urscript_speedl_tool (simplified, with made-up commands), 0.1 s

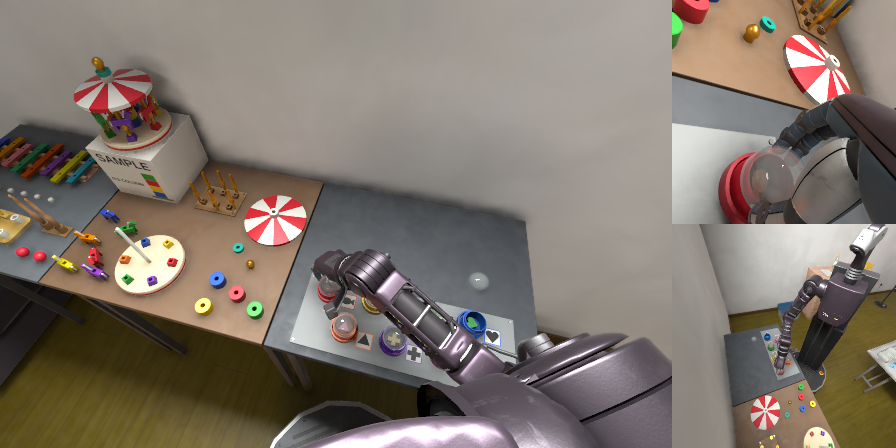R -16 635 298, 1 100 0, -64 0 77, 40, tips 12 10 104, 19 63 105, 4 62 105, -8 34 48, -18 35 43. Base. Head -20 54. Camera 678, 0 81 58, 100 0 0

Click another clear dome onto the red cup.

speedl(in_tool([-0.002, -0.008, 0.001, 0.04, -0.04, -1.54]), a=5)
rq_move(178)
set_thumb([0.000, 0.000, 0.000])
set_index([0.000, 0.000, 0.000])
set_middle([0.000, 0.000, 0.000])
set_ring([0.000, 0.000, 0.000])
set_little([0.000, 0.000, 0.000])
set_base([0.000, 0.000, 0.00])
set_head([0.00, 0.00])
